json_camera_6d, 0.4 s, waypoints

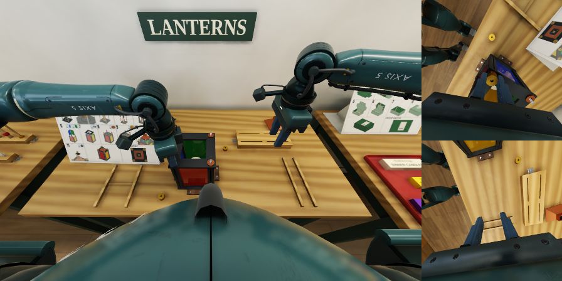R 199 -11 428, 0 66 75, 0 -75 66, 38. L -119 58 435, 0 66 75, -34 -71 62, 22. Base. Head 0 49. Camera 565, 0 -66 -75
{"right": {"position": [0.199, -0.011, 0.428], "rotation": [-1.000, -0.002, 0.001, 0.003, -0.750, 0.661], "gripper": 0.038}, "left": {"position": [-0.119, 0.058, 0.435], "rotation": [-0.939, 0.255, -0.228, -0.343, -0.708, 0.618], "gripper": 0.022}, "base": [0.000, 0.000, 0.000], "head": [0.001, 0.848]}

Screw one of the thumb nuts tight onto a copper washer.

{"right": {"position": [0.199, -0.011, 0.428], "rotation": [-1.000, -0.002, 0.001, 0.003, -0.751, 0.661], "gripper": 0.038}, "left": {"position": [-0.119, 0.058, 0.434], "rotation": [-0.582, 0.609, -0.539, -0.813, -0.439, 0.382], "gripper": 0.034}, "base": [0.000, 0.000, 0.000], "head": [0.001, 0.847]}
